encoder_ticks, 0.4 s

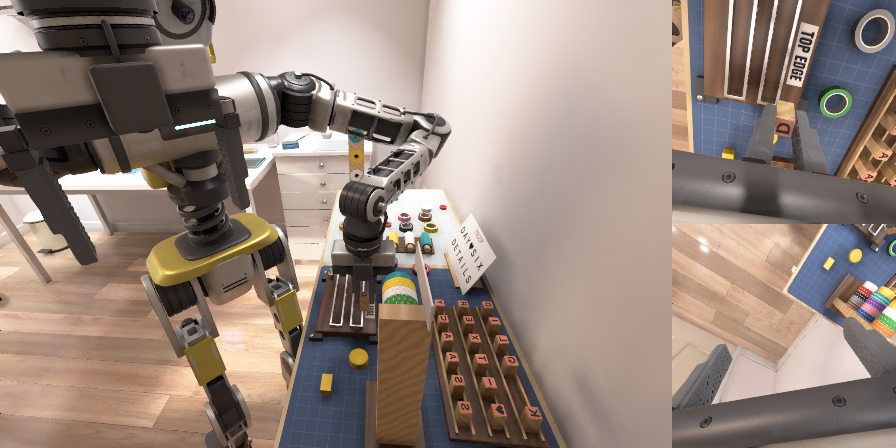R joints 123 34 -95 101 -60 98 -112, 387 -115 410, 0 0 -100, 0 100 0, 110. L joints 64 50 -89 126 65 -85 32, 321 165 93, 1 1 -100, 71 70 1, 17. Torso joints 474. Base. Camera 650 -143 526, -69 52 -51, 63 78 -5
3451,2436,970,3201,1365,3166,777,110,2780,2618,1030,3479,2784,1085,2407,17,474,0,0,2048

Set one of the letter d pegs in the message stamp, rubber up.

3452,2436,970,3202,1365,3166,778,110,2748,2602,1013,3481,2747,1101,2432,0,474,0,0,2048
